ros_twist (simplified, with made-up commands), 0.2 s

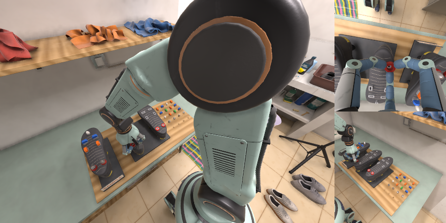R 334 152 186, 0 1 -100, 34 94 1, 19, tips 0 -18 132, 16 8 132, -15 8 132. Base. Camera 34 163 714, 53 -40 -75, -60 -80 0

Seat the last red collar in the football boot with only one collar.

twist: {linear: {x: 0.067, y: -0.133, z: -0.013}, angular: {x: 0.00, y: 0.00, z: 0.00}}
gripper: {position: 0.004}
thumb: {thumb_x: 0.000, thumb_y: 0.000, thumb_z: 0.000}
index: {index_x: 0.000, index_y: 0.000, index_z: 0.000}
middle: {middle_x: 0.000, middle_y: 0.000, middle_z: 0.000}
cmd_vel: {linear: {x: 0.000, y: 0.000}, angular: {z: 0.00}}
